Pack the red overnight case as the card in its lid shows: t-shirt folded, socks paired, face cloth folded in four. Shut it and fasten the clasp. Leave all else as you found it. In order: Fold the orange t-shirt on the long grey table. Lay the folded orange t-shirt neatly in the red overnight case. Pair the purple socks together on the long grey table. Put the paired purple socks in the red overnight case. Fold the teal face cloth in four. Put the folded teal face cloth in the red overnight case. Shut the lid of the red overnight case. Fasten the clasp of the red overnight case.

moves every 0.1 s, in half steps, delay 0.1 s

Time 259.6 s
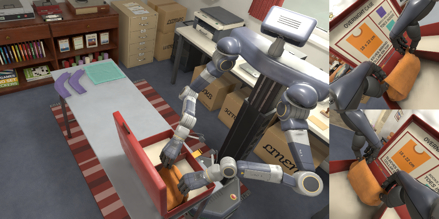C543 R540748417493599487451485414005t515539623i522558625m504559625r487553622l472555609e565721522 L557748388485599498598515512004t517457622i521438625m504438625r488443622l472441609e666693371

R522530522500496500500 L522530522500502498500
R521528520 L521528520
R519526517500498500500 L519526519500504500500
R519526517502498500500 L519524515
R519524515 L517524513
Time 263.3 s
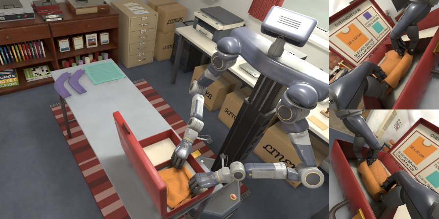C543 R556768430488596476457473414005t515539623i522559625m504559625r487553622l472555609e580722543 L573767401473596498596527507004t517457622i521438625m504438625r488443622l472441609e687706391

R502502500t501510497i499492498m501496499r500501500l500501500 L500502502500500498500
R500502500502500498500t500500499i499498499m501500500r500506500l500506500
R500502500504500498500t500493501i500502499m500502500r500508500 L500502502500500498500t499495498i499506498m500503499r500499500l500499500
R502502500t500493501i500503500m500502500r500508500l500507500 L500502502500500496500t498506501i500501500m500499500r500495500l500495500
R502502500504500498500t500490501i500507500m500506500r500508500l500508500 L500500502500500494500t498513502i500498500m500497500r500492500l500493500
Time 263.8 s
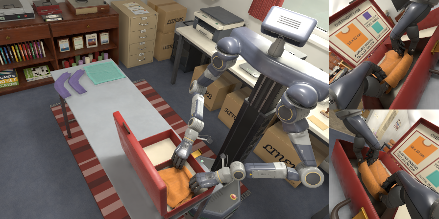C543 R556768430489597477457475413010t515535624i521560625m504560625r487559622l472560609e580722542 L573768401475597498597525507004t517458622i521438625m504438625r488442622l472440609e686706390

R500500500506500496500t500494500i500505500m500504500r500505500 L500500502500500494500t498514502i500497500l500493500
R500498498508500497500t500494500i500506500m500506500r500507500l500508500 L498500502501500492500t499515501i500493500m500494500r500493500l500493500
R500496498510500495500t500498500i500502500m500503500r500503500l500504500 L496498502501500488500t500507500i500496500m500497500r500496500l500496500
R500494498512500495500t500495500i500505500m500506500r500506500l500506500 L498494502499500486500t500506500i500495500m500494500r500494500l500494500
R502490498512500495500t500497500i500502500m500503500r500503500l500503500e533514466 L498490502499500486500i500497500
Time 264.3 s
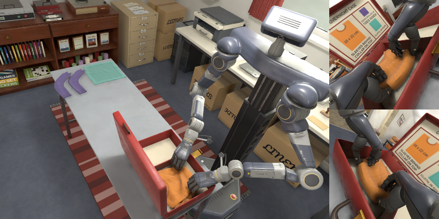C543 R556767429493599485456483412026t515526624i521567626m504567625r487568622l472570609e582724537 L573767401484599499598516507027t515475624i521432625m504433625r488432621l472430609e681704385

R504480500515500493500t500496500i500504500m500504500r500504500l500504500e547516457 L500480504501500484500i500497500m500496500r500496500l500496500
R502470502515500493500t500497500i500503500m500503500r500503500l500503500e566516443 L504470504501500484500t500502500i500497500m500497500l500497500
R504468504513500493500 L504468504501500484500
R504470506510500495500t500498500 L504468502501500488500t500502500r500499500
R502474506508500497500 L502470500500500494500
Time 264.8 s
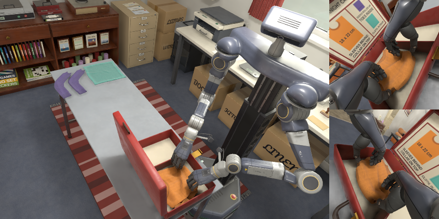C543 R557760429499600498456497410036t515522624i521572626m504572625r487573622l472575609e601727522 L573760402498600500600502507035t515478624i521428625m504427625r488428622l472425609e674699378

R497476508i500501500m500501500r500501500l500501500 L504476498500498498500i500499500r500499500e493480483
R497478508500502500500 L504478496e499482486
R497480510t500499500 L502480496m500499500r500499500l500499500
R495482510500502500500 L504482496500498500500
R495484510 L504484494t500501500
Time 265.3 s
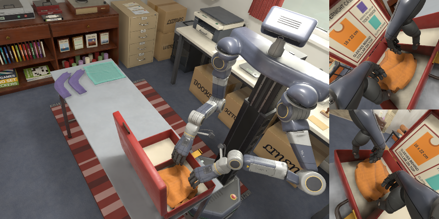C543 R556753431500600500455500411038t515521624i521573626m504573625r487574622l472576609e608726515 L574753401500600500600500508037t515479624i521427625m504427625r488426622l472424609e674696375

R497486508500502500500 L505484492
R497488508 L504486494
R495490508 L504490496498498500500
R495492508t500499500i500501500m500501500r500501500l500501500 L504492496i500499500r500499500l500499500
R497492508500502500500 L502492496
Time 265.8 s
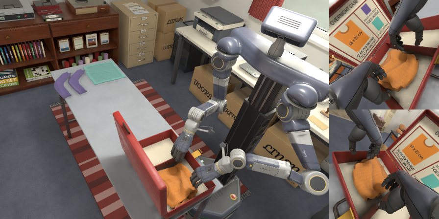C543 R554749432500600500454500411038t515520624i521573626m504574625r487574622l472576609e609726513 L575749399500600500600500509038t514480624i521427625m504426625r488426622l472424609e676694374

R497492508 L502492496
R497494508 L502492498
R498496506 L502494498500498500500
R498498506 L502496500
hold
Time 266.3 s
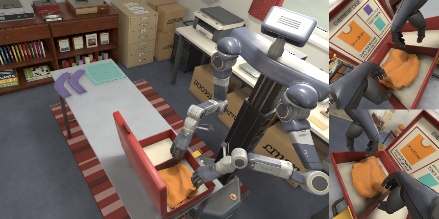C543 R553747433500600500453500412040t515519624i521574626m504574625r487575622l472577609e610726511 L576747397500600500599500510039t514480624i521426625m504426625r488425622l472423610e676693373

hold
hold
Lt505499501i500496501m500499501
Lt529485499i501480500m500486503r500495501l500499500
Lt549464486i503459493m499465502r499484501l498492499
Lt548444469i505443477m500442491r496451492l494479495
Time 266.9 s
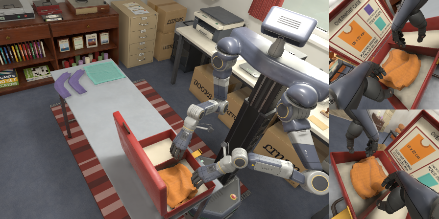C543 R553747434500600500453500412040t515519624i521574626m504574625r487575622l472577609e610726511 L576747397500600500599500510044t542468623i522406625m504412628r487419623l472421609e676693373

L500502502t522436456i504455476m500441479r496446484l490466485
Lt495447461m501462481r496452477l491465479
Lt486469477i501491492m501483488l494478484
Lt492489492i501494494m500492492r499489490l498491492
Lt493496499m500493493r500495495l499495495
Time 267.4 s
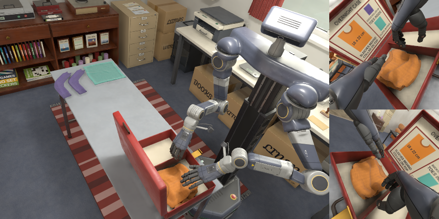C543 R553747434500600500453500412040t515519624i521574626m504574625r487575622l472577609e610726511 L576747397500600500599500510027t560398574i526359600m505352607r482358600l461381589e676693373

Rt505502500i500504500 Ll499496496
Rt529516498i501522499m500512502r500505501l500501500
Rt549537486i503547489m500535502r499524501l497509499
Rt548556469i504556479m500559492r497545494l493522494
Rt521564456i504542477m500560479r496557480l490536484 Lt501500500
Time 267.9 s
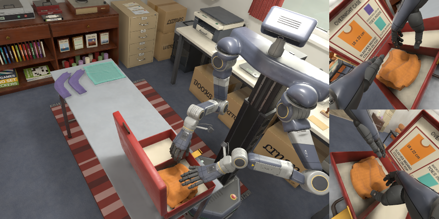C543 R553747434500600500453500412048t563551613i524618617m504609628r486598623l469586608e610726511 L576747397500600500599500510029t556396574i527357597m504347602r482355597l460377585e676693373

Rt493553460i502521484m500538480r497544477l491535480
Rt488530477i501508492m501517487l495520486
Rt493511491i501507493m501509491r499510491l498508493 Lt499500500
Rt494504498i501505495m500507493r499504495l499503496
Rt495502500m500505495l499504495 Lt498499500
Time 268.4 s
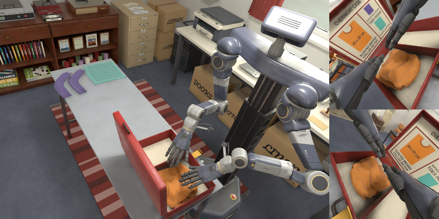C543 R553747434500600500453500412030t560602574i527643598m505651604r482644599l460620589e610726511 L576747397500600500599500510030t558397574i527357597m504347602r482355597l460377585e676693373

R506506506500502498500 Lt499499500
R511512513502504496500l500502498 Lt499499500
R515516519503506492500 Lt499500500
R516520525503508488500
R516520529505512486500e473504534 Lt497499500
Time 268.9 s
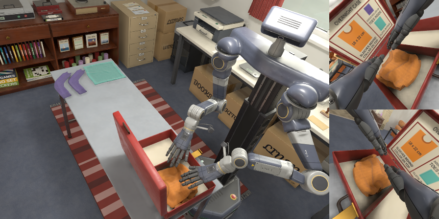C543 R556750437506600502449505414030t556604574i527644597m504654602r482645597l460623585e607727517 L576747397500600500599500510029t557396574i527357597m504347602r482355597l460377585e676693373

R514516531507514486500e463504535 Lt499500500
R510510529505516486500e453502537
R504504524505520486500e443500534
R499492516503520488500e430498529 Lt501500500
R491482507501520492500e418494524
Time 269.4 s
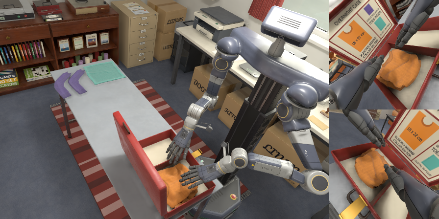C543 R558751442519598505437516424030t556604574i527644597m504654602r482645597l460623585e594727526 L576747397500600500599500510029t556396574i527357597m504347602r482355597l460377585e676693373

R492470495496520494500e413490512
R493462485494520494500
R496456476492518495500
R498454470490516495500
R502456470490514495500
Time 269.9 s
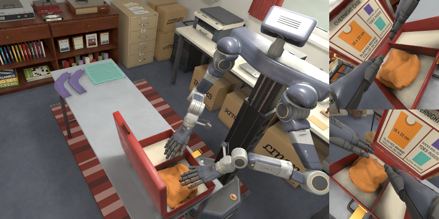C543 R556739437524597496425516435030t556604574i527644597m504654602r482645597l460623585e574724525 L576747397500600500599500510029t556396574i527357597m504347602r482355597l460377585e676693373

R506460474490510495500
R508466479492508495500
R505478486494506498500
R502490494
R502498500
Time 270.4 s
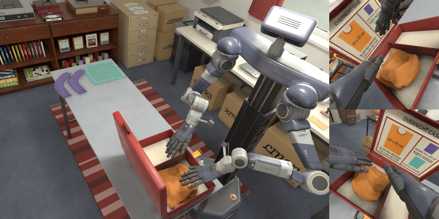C543 R557731431527596488421514440030t556604574i527644597m504654602r482645597l460623585e567721520 L576747397500600500599500510029t556396574i527357597m504347602r482355597l460377585e676693373

hold
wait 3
R500502502498502498500 L502500502502498500500
R500504500498506496500 L504500502504494498500
R500504500498506496500 L504500504506492498500
R500504500498506496500 L502500504506490498500
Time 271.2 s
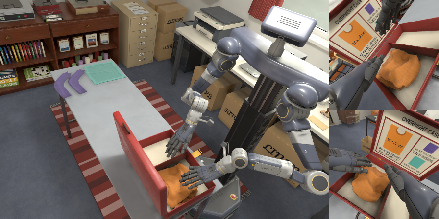C543 R557731430528595487420516442030t556604574i527644597m504654602r482645597l460623585e567722520 L576747397501600502599499513029t556396574i527357597m504347602r482355597l460377585e676693374

R500504500498508496500 L502500504506490498500
R500504500500508496500 L504500504506490498500
R498504498500508494500 L504500504506490498500
R498504498498510494500 L502498504508488499500
R498506498496512494500 L502498504510486499500
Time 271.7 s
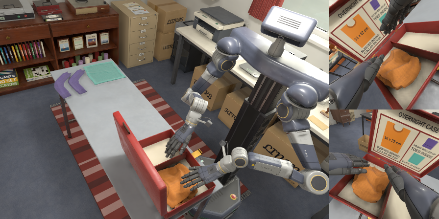C543 R557732429532593484417519448030t556604574i527644597m504654602r482645597l460623585e567722519 L577746398501600508597497523029t556396574i527357597m504347602r482355597l460377585e677696376

R498506498497512492500 L500498504510484499500
R498506498499512490500 L500498504510484497500
R498506498499514490500 L500498502510482497500
R496506496499516490500 L498498502512480497500
R494504494497516490500 L498496504514480497500
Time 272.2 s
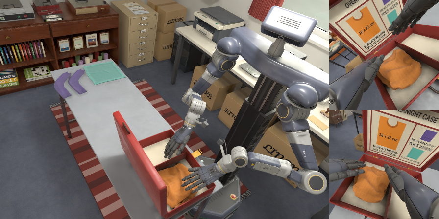C543 R556733428537590478413526458030t556604574i527644597m504654602r482645597l460623585e568722518 L576745399501598519592491538029t556396574i527357597m504347602r482355597l460377585e676699379

R494504494497516490500 L498496506514478497500
R492506493497518488500 L496496504514476497500
R492506493497520488500 L494496504516474495500e486510503
R491506491497522488500 L492496503518474495500
R491506489497522486500 L488494503518472495500
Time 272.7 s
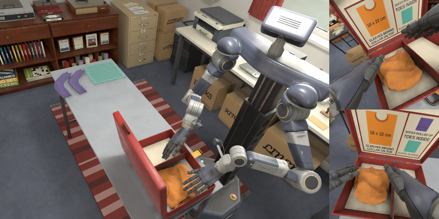C543 R555734425542585469410535473030t556604574i527644597m504654602r482645597l460623585e568722516 L575743400499594534581481555029t556396574i527357597m504347602r482355597l460377585e673703381

R489504489497522486500 L486494503518472495500
R489504489495522484500e485492491 L484494505518470495500
R489506487495524484500 L484494505518470495500
R487506487497524486500 L480494503520470497500
R487506487497524486500 L478494502520470497500
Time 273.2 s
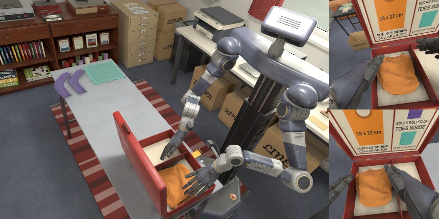C543 R551735421546577456413548491030t556604574i527644597m504654602r482645597l460623585e566721513 L570741401491587549562466571029t556396574i527357597m504347602r483355597l460377585e667708384

R485506487495524484500 L478494500518470495500e468502498
R485504487495524484500 L476496500520470495500e468500496
R485504487497522486500 L476496498520470495500
R485506489497522486500 L476496496518472495500
R485506489497522486500 L476496494518472495500
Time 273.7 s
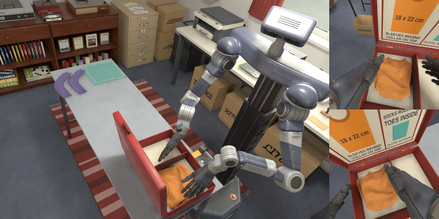C543 R547735416546569444420560508030t556604574i527644597m504654602r482645597l460623585e565720510 L563739401478576561539450577029t556396574i527357597m504347602r483355597l460377585e660709385

R483506491497522486500 L476498494516472497500
R483504491497520488500 L479500492516474497500
R485504491497518488500 L479500490516476497500
R484504493497518488500 L481500491514478497500
R484504495497518490500 L481500491512478497500
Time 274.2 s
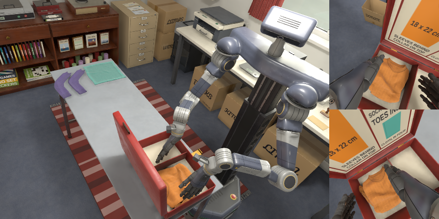C543 R542736412543561433432570521030t556604574i527644597m504654602r482645597l460623585e564719508 L555738399465567565518436575029t556396574i527357597m504347602r483355597l460377585e654710386

R486506495497516492500 L483500491512480497500
R488504495497514492500 L485502491512482497500e485492491
R488504495499512492500 L487502489512482499500e487492491
R490504495499512492500 L489502489510484499500
R490504497499512492500 L489502491508486499500
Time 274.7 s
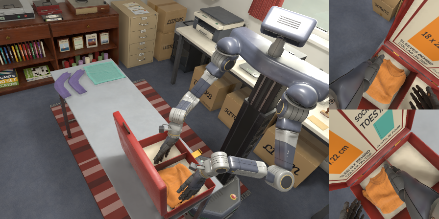C543 R538737410538556427442576528030t556604574i527644597m504654602r482645597l460623585e563719507 L550738395454560566503427568029t556396574i527357597m504347602r483355597l460377585e650709385

R490504499498510494500 L490502493508488499500
R492504497498508494500 L490502495508488499500
R494504498498508494500 L492502495506488498500
R494502500498508496500 L492502493504490498500
R494502500498508496500 L494502494506492498500
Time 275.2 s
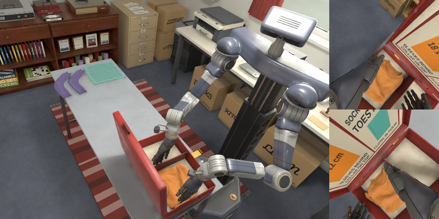C543 R535738409534553422450580532030t556604574i527644597m504654602r482645597l460623585e563718506 L547738393448556564494422563029t556396574i527357597m504347602r483355597l460377585e648709385

R494504500498506496500 L494502496506492498500
R494502500498506496500 L494502496504492498500
hold
hold
hold
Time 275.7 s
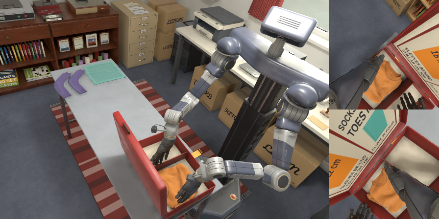C543 R534738408532551420454582534030t556604574i527644597m504654602r482645597l460623585e563718505 L546738392445554563489420559029t556396574i527357597m504347602r483355597l460377585e647709385

hold
hold
L502502500
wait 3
R502504498 L502502504
R502506494 L502506504
R501508492 L500508504
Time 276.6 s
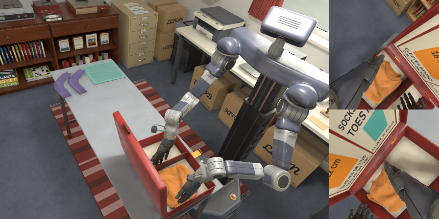C543 R534738408532551420454582534030t556604574i527644597m504654602r482645597l460623585e563718505 L546738392445554563489420559029t556396574i527357597m504347602r483355597l460377585e647709385

R501508492 L500510504
R502512496 L500514504
R502516498 L502516504
R502518500 L502518504
R502520502 L502522502
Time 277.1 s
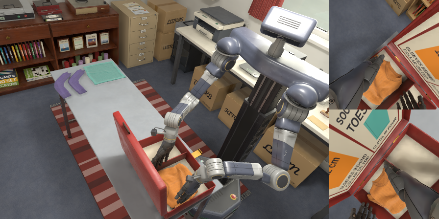C543 R534741406532551420454582534030t556604574i527644597m504654602r482645597l460623585e563718505 L546741392445554563489420559029t556396574i527357597m504347602r483355597l460377585e647710387

R502524502 L502524502
R502526502 L502526500
R502528502 L502528500
R500530502e498498504 L502528500e502500500
R500530504r500499501 L502524498e502498498
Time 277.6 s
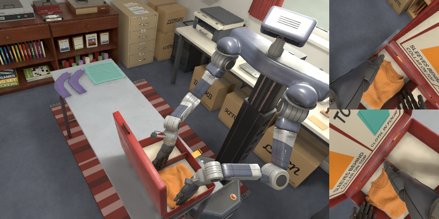C543 R534747406533551420454582534029t556604574i527644597m505652604r482643598l460623585e565719506 L546748393445554564490420559028t556396574i527357597m505349604r483355597l460377585e648712389

R498526506m499502497r500500501 L502522496m499497497e502500500
R498524506 L502524496
R496522506r500502499 L502520494m499496495
R495520508r500502498 L502514494m499497496
R495520510m499506493 L504512494m499496495
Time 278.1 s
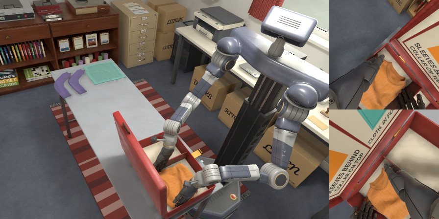C543 R535752405532551420453582534028t556604574i527644597m505649606r482644599l460623585e565719506 L545753393445554564490420559028t556396574i527357597m505349604r483355597l460377585e648713390

Rr500502497
Rm498507492r500502498 Lm499495494
Rm497507491
Lm499496495
Rm497507491r500501498 Lm499496495
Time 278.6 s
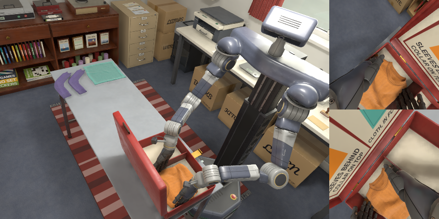C543 R535753405532552421453581534028t556604574i527644597m505650606r482646597l460623585e565719506 L545754393445554564490420559029t556396574i527357597m504347602r483355597l460377585e648713390

Rm498509489r500500499 Lm499496495
Rm498509489r500499501
Rm498508490 Lm500498496
Rm498507490 Lm500498497
Rm498506490
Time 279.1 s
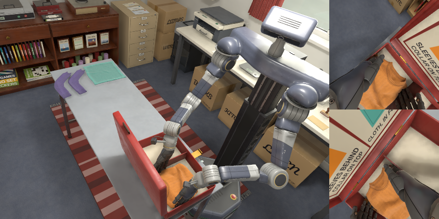C543 R535754405533551420453582533031t556604574i527644597m504655600r482645597l460623585e566720506 L545754393445554564490420559029t556396574i527357597m504347602r483355597l460377585e648713390

Rm498505493
Rm498504494r500501499 L505502492
Rr500501498 Lm500497496
Rr500500499
R495506512m499506490 L502502494
R495504510 L502504496
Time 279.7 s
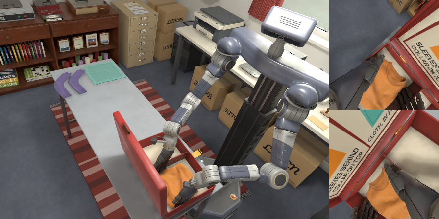C543 R535754404533550420453582533030t556604574i527644597m504654601r483644598l460623585e566720506 L545754393445554564489420559030t556396574i527357597m504346601r483355597l460377585e648713390

R495502508m499504492r500500501 L502504498m500498496
R495502508m498504493r500501500 L500502500
R497500508m498506492 L498502504m500498497
R498500506m498507490 L498502506
R500500502m498507491 L495500508m500497496
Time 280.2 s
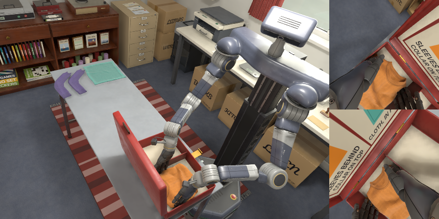C543 R536754403533550420454582533031t556604574i527644597m504656597r482646597l460623585e566720505 L544754394445554563489420559030t556396574i527357597m504345599r483355597l460377585e648713390

R502498498m498504494r500500499 L493500512m500499498
R504498496m499501498 L493500514m500501502
R504500496m500499501r500499500 L495500512m500503504
R504500496m501497505 L497500510m500503504
R502500496m502497505 L497502510
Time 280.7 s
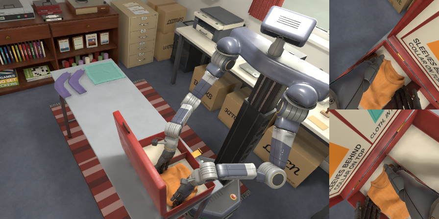C543 R536753402532551420454582534032t556604574i527644597m503659594r482645597l460623585e565719504 L543754397445554563489420559029t556396574i527357597m504346601r483355597l460377585e646713391

R502502498 L497502508
R502502500m501496506 L498502506
hold
hold
hold
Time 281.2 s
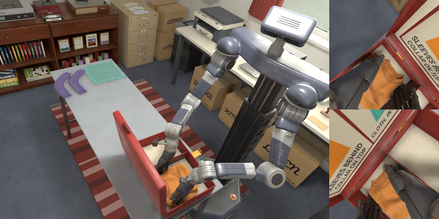C543 R537753402532551420454582534030t556604574i527644597m504654601r482645597l460623585e565719504 L542754398445554563489420559029t556396574i527357597m504346601r483355597l460377585e646713391

hold
hold
R500502500
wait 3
R502496502 L502496502
R502492502 L502492500
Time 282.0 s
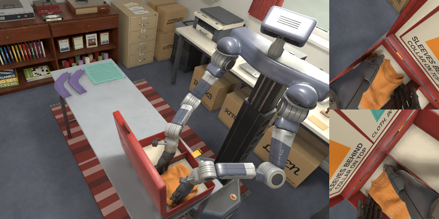C543 R537753402532551420454582534030t556604574i527644597m504654601r482645597l460623585e565719504 L542754398445554563489420559029t556396574i527357597m504346601r483355597l460377585e646713391

R500488504 L502488498
R500486504 L504486500
R498484504 L504484498
R498480504 L504480496e499490486
R500476506 L506474496e501488484
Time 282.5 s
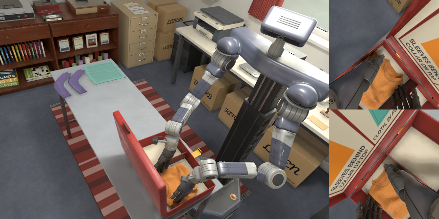C543 R536749402532551420454582534030t556604574i527644597m504654602r482645597l460623585e564718504 L543749397445554563489420559029t556396574i527357597m504347601r483355597l460377585e646712389

R499472508 L508472497
R499470510 L508468497
R499468510 L508468495
R499466508 L506466496
R499466508 L506466498
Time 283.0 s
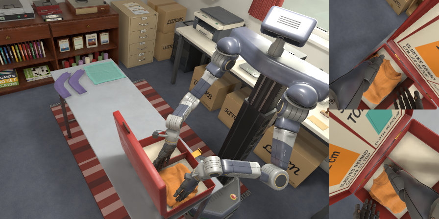C543 R536740404532551420454582534030t556604574i527644597m504654602r482645597l460623585e563718503 L545740395445554563489420559029t556396574i527357597m504347601r483355597l460377585e646710387

R499468508 L506468500
R499470508 L504470500
R499474508e482490497 L504474500
R499478508 L504478500
R500482506 L502482500e497486486
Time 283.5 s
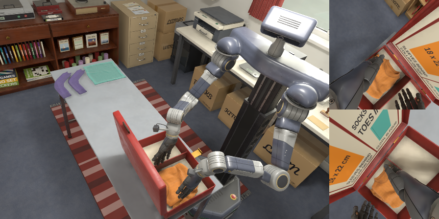C543 R535732406532551420454582534030t556604574i527644597m504654602r482645597l460623585e560716503 L546732395445554563489420559029t556396574i527357597m504347601r483355597l460377585e646708385

R500484504 L502484502
R500488504 L502488502
R502492504 L502492502
R502496502 L502496502
hold
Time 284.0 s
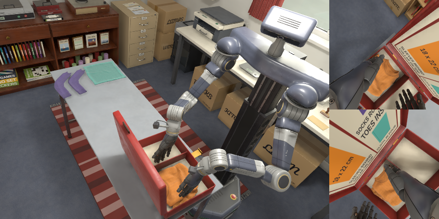C543 R535729406532551420454582534030t556604574i527644597m504654602r482645597l460623585e559715503 L546729395445554563489420559029t556396574i527357597m504347601r483355597l460377585e645707383

hold
hold
L502506504498500500500
L501514508496500498500
L501520510492500495500
L501524512490500495500
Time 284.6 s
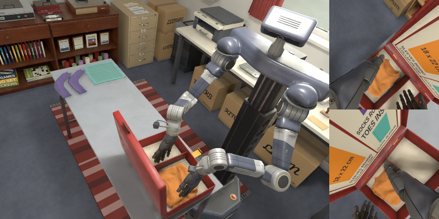C543 R535729406532551420454582534030t556604574i527644597m504654602r482645597l460623585e559715503 L546732396446557562488422562029t556396574i527357597m504347601r483355597l460377585e645707384

L503532512488500493500
L503538514486500493500
L505544512486500493500
L507550511488500493500e498502504
L508552505492498495500e504504504
